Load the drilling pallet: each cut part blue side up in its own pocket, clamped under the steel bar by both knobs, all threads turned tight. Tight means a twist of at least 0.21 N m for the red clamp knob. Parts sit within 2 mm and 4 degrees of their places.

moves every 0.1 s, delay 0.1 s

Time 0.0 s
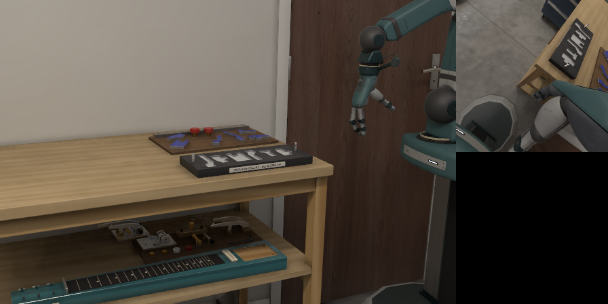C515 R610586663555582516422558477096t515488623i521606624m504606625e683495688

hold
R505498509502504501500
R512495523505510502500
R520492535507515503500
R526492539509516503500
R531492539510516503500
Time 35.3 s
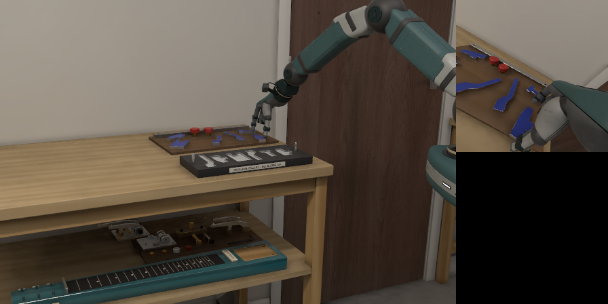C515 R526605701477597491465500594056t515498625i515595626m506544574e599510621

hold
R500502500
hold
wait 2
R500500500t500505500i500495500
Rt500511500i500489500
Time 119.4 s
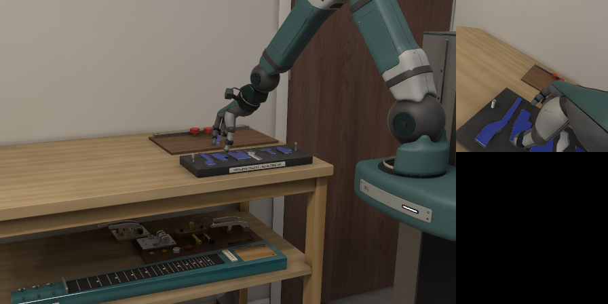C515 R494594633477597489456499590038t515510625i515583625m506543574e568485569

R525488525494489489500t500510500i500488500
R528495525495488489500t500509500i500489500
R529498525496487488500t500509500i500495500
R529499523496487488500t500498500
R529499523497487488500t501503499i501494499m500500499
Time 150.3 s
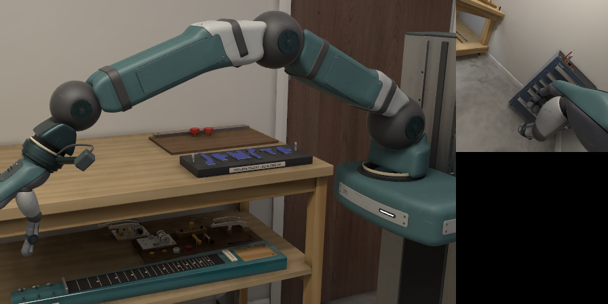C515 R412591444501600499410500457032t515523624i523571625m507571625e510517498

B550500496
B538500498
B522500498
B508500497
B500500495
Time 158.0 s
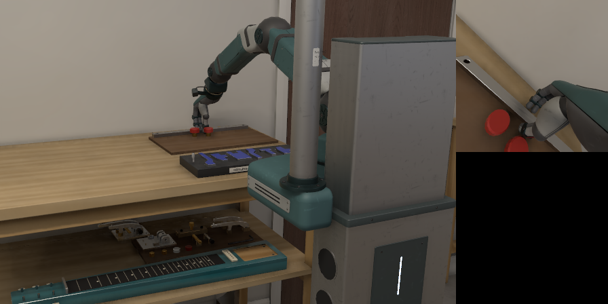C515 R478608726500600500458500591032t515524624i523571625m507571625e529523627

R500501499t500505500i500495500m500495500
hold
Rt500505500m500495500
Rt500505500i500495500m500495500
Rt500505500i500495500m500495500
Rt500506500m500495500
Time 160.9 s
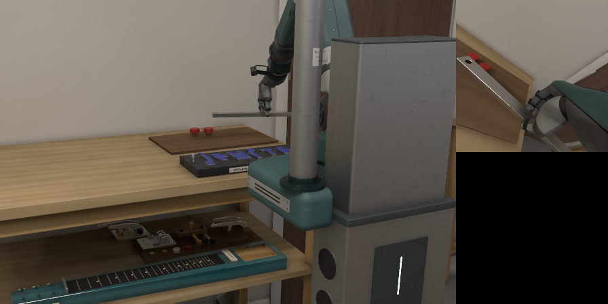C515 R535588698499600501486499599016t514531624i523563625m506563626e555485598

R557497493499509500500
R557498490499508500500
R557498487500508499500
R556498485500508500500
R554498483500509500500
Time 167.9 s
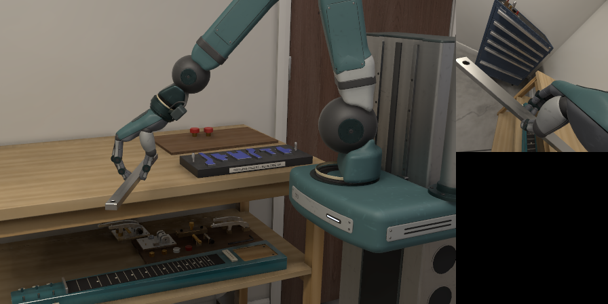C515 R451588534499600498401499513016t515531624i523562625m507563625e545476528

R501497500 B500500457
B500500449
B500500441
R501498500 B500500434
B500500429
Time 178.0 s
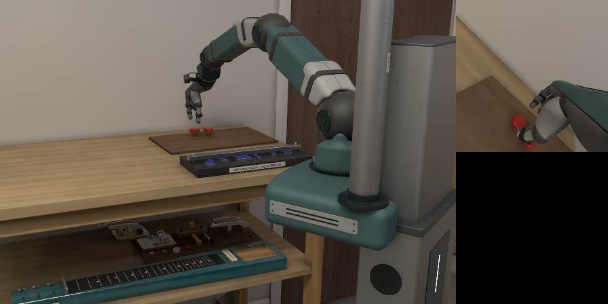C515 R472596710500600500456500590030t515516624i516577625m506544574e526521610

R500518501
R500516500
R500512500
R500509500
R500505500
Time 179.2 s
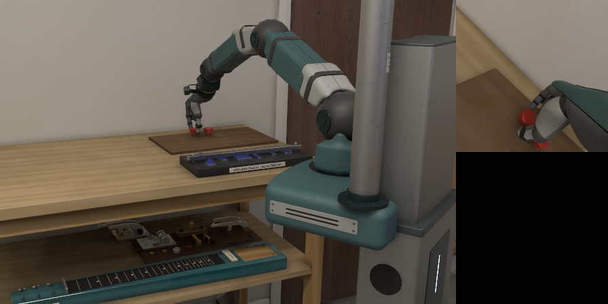C515 R472604711500600500456500590023t515521624i515573625m506544574e526524611

Rt500504500
Rt500504500i500495500
Rt500504500i500494500
Rt500504500i500494500
Rt500503499i500496499
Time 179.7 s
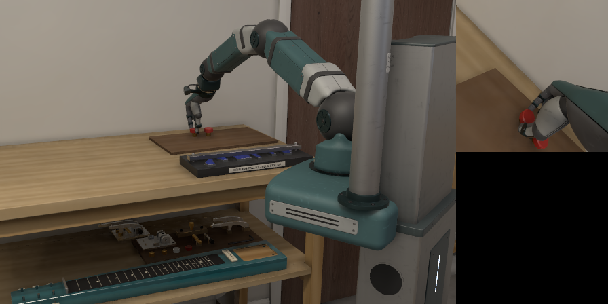C515 R472604711500600500456500590017t515524625i515568626m506544574e526524611

Rt501508498i501492498m500500497
Rt501513496i502488496
Rt501514497m500500497
Rt501514497i502486496m500500497
Rm500500497
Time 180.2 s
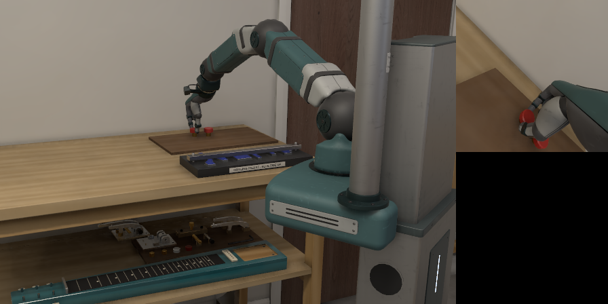C515 R472604711500600500456500590015t515525624i515567625m506544571e526524611

Rm500500497
Rm500500497
hold
R500499500m500500497
R500494500
R500487500m500500497
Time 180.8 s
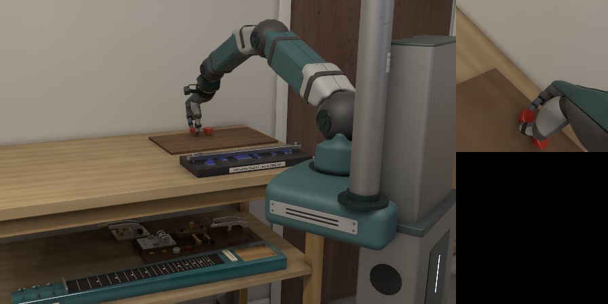C515 R472604711500600500456500590015t515525624i515566625m506544566e526524611

R500477497
R499470492500499500500
R497469478500498500500m500501498
R494473463500496500500
R493482452500495500500
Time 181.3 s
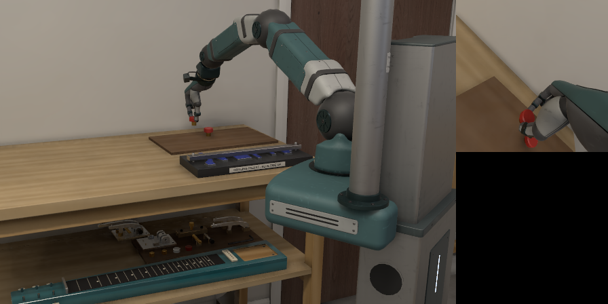C515 R471591705500600500454500589015t515525624i515566625m506545563e527512604

R494491447500495500500
R496498446499495500500
R498500446499495500500
R499500445499495499500
R500500445499494499500
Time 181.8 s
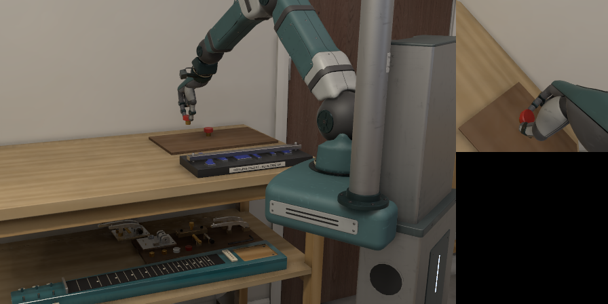C515 R468588678500600501446499584015t515525624i515566625m506545562e530494587

R501500445499494500500
R503500445499494500500
R505500445499494500500
R507500446499494500500
R509500446499495500500
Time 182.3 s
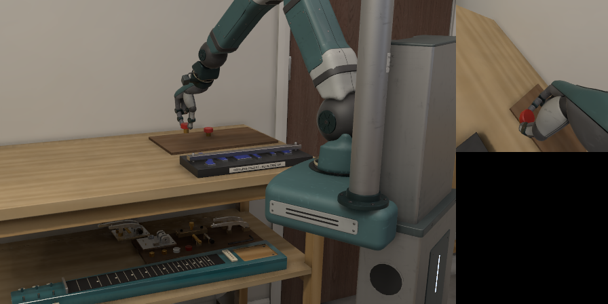C515 R470588650500600500438500578015t515525624i515566625m506545562e536484571

R511500447499494500500
R512503450499494500500
R512506456499495500500
R509511470499497500500
R504513483
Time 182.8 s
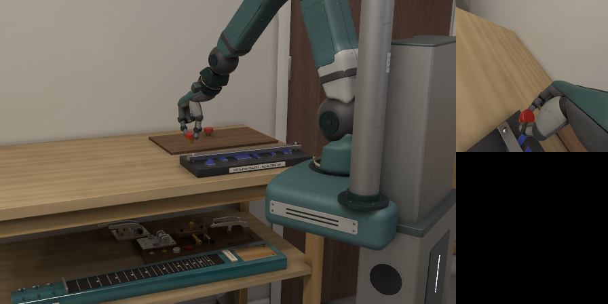C515 R475589625500600500431499572015t515525624i515566625m506545562e543478559

R501510493499499499500
hold
hold
hold
R499502501
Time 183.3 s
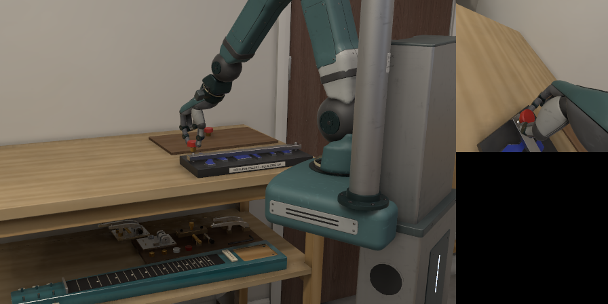C515 R476593622500600500430500572015t515525624i515566625m506545562e543478559

R500504501
R500504501
R500503500
R500503500
R500503500
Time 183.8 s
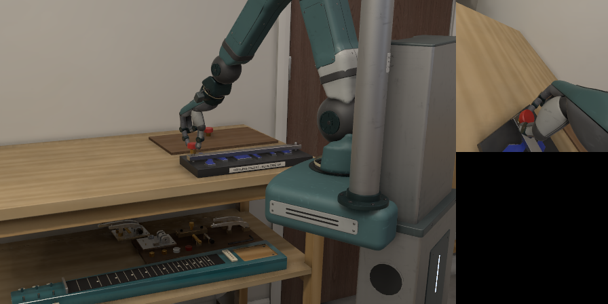C515 R476594622500600500430501572016t516525624i515566625m506545562e542479560

R500502501
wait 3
R501501502
R501502502
R500504501
Rt499515496i501489497
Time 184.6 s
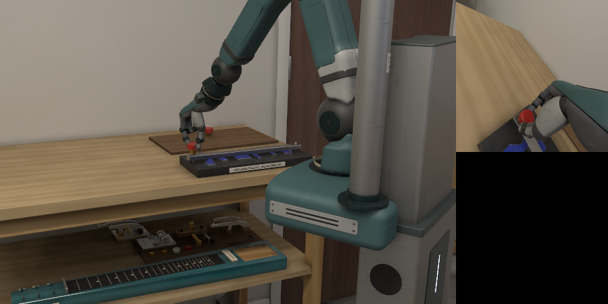C515 R476595622500600500430500572016t516524624i516565625m506545562e542479560

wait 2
Rt501503499i501497499m500500501
Rt500496500i500504500m500500502
Rt499496500i502505500m500500503
R501503501t492498500i507503500m500500503
R500501500t486503500i514498500
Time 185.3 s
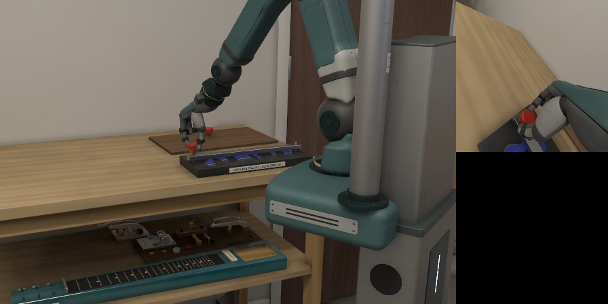C515 R476596623500600500430501572021t514520624i518569625m506545565e541479561

Rt483507500i516493500m500500502
Rt488509500i511492500
Rt496509500i503492499m500499502
Rt504509500i497491499
Rt507509500i494491498
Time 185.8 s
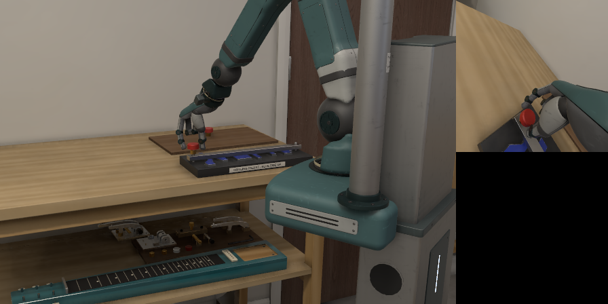C515 R476596622500600500430501572008t498529624i532560625m506544567e541479561

Rt508506500m500500501
Rt507505500i495495499
Rt509504499i495496498
Rt510503499i493496498
Rt512504499i492497498
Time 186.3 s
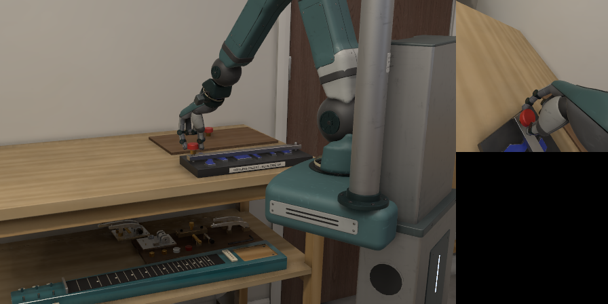C515 R476595622500600500430500572008t501529624i529560625m506544569e541479561

Rt513505499i492496498
Rt513506499i492495498
Rt513508499i494494498
Rt511509498i496493498
Rt507500500i497501500
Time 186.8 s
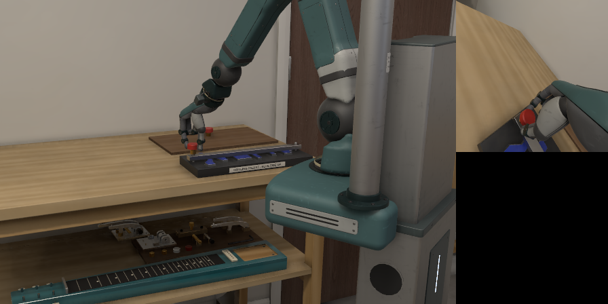C515 R476596622500600500430500572016t512523625i517565625m506544569e541479561

Rt504497500i498504500
Rt503496500i499504500
Rt497498499i504503499
Rt488501500i512499500
Rt482506500i517495500
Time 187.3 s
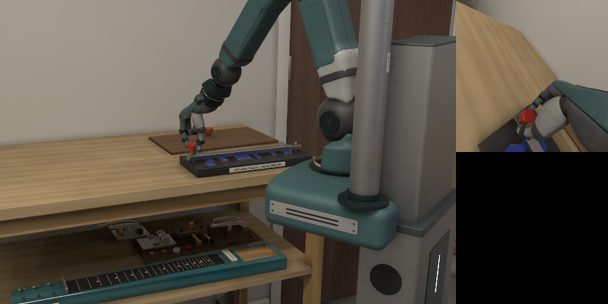C515 R476596622500600500430501572021t515520625i517569625m506544569e541479561

R501500501t483508500i514493500
Rt492509499i507492499
Rt501510500i500491499
Rt506510499i495490498
Rt508506500
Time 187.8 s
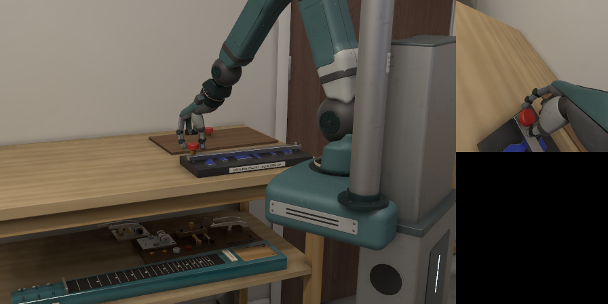C515 R476596623500600500430501572006t499530625i532559625m506544569e541479561

Ri495494499
Rt508504500i495495499
Rt509503499i493496498
Rt511503499i492496497
R500500499t512504499i491496498
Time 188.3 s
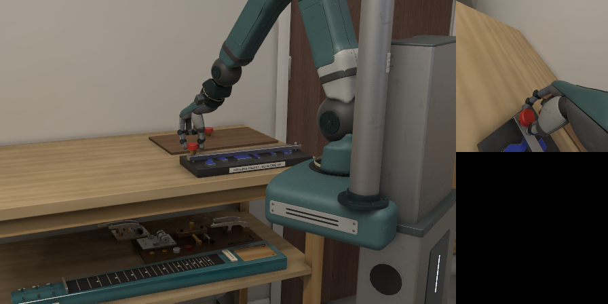C515 R476595623500600500430500572009t502528625i528561625m506544569e541479561

Rt513506499i492495498
Rt513507499i493494498
Rt512508498i495493498
Rt508500500i497500500
Rt506498500i498503500
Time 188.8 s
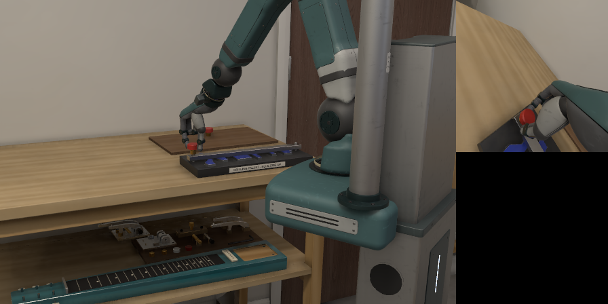C515 R476596622500600500430500572016t513524625i515565625m506544569e541479561

Rt504496500i499504500
Rt500497499i502503499
Rt491499499i509501499
Rt484504500i515496500
R500500501t482508500i516493500
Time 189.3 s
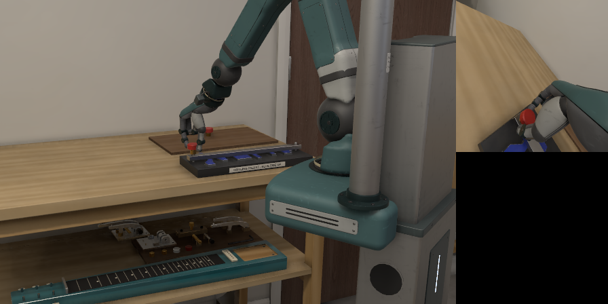C515 R476595622500600500430501572021t509521624i523569625m506544569e541479561

Rt488509500i510492500
Rt497509500i503491499
Rt504510500i496491499
Rt507509499i494491498
Rt507505500i495494499
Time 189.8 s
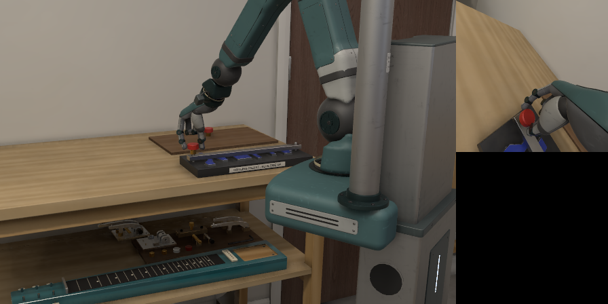C515 R476595622500600500430501572006t499531625i531558625m506544569e541479561

Rt508504500i496495498
Rt509503500i495496498
Rt510503499i493497498
Rt512504499i492497498
Rt513505499i491496498
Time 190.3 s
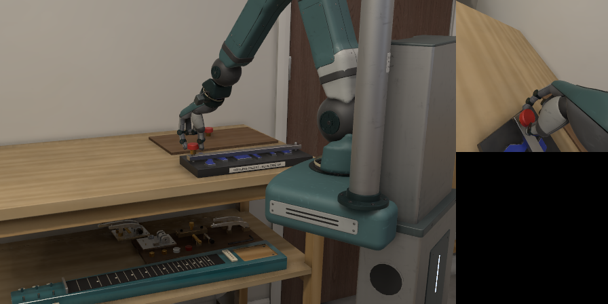C515 R476596622500600500430501572010t503527625i526561625m506544569e541479561

Rt513506499i492495498
Rt512508498i494494498
Rt510509498
Rt506500500i498502500
Rt504497500i498505500
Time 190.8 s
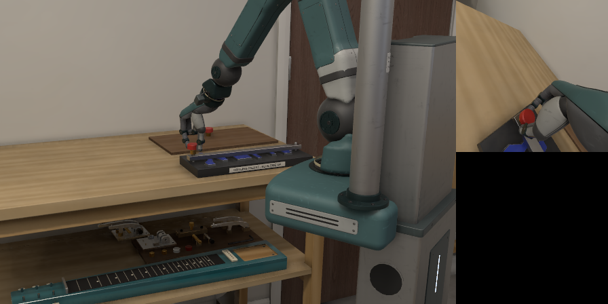C515 R476596623500600500430501572016t514523625i516565625m506544569e541479561

Rt502497500i499505500
R500500500t494498499i505503499
Rt486502500i513498500
Rt481506500i517493500
Rt485509500i513492500
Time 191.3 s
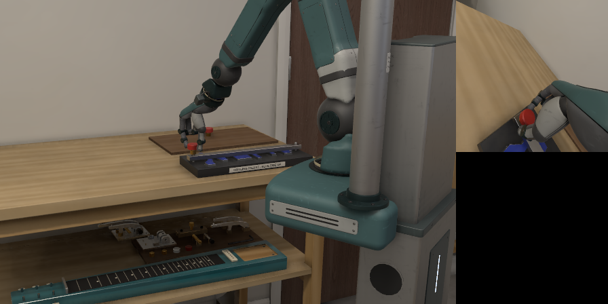C515 R476596622500600500430501572020t508521625i523569625m506544569e541479561

Rt494509499i506492499
Rt503510499i499491498
Rt507510499i495491498
Rt508506500
Rt507504500i495495499
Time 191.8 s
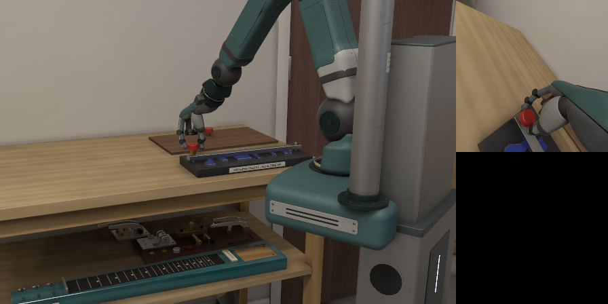C515 R476596622500600500430501572005t499531624i531558624m506544569e541479561

Rt508503500i494496499
Rt510503499i493497498
Rt511503499i492497498
Rt512504499i492496498
Rt513506499i493495498
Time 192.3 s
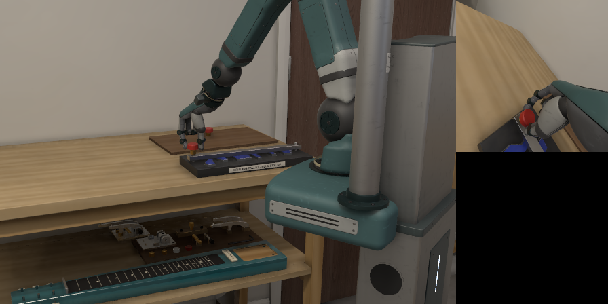C515 R476596622500600500430500572012t505526624i524562625m506544569e541479561

Rt512507498i493494498
Rt511508498
Rt507500500i497501500
Rt504498500i498504500
Rt503496500i499505500
